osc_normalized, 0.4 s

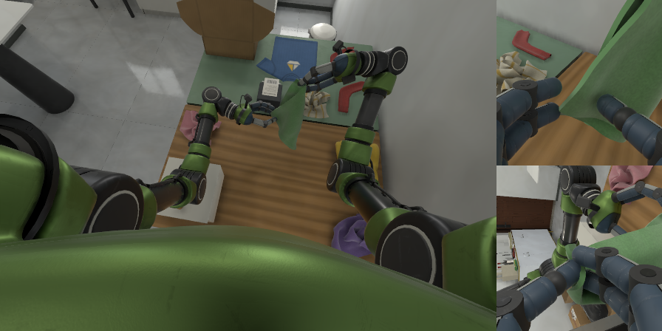R 550 -89 411, -18 87 -47, 31 -40 -86, 0, tips 0 -5 144, 12 3 146, -12 5 147. L 561 -14 223, 31 -92 -25, -93 -35 13, 29, tips 0 23 146, 12 -23 147, -12 -23 147. Base. Camera 90 8 871, 35 5 -93, 15 -99 0

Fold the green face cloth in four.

[0.000, 0.000, 0.000, 0.000, 0.000, 0.000, 1.00, 0.000, 0.000, 0.000, 0.000, 0.000, 0.000, 0.000, 0.000, 0.000, -0.048, -0.017, 0.011, 0.000, 0.000, 0.000, 0.81, 0.000, -0.040, 0.000, 0.000, 0.036, 0.000, 0.000, 0.038, 0.000, 0.000, 0.000, 0.000]
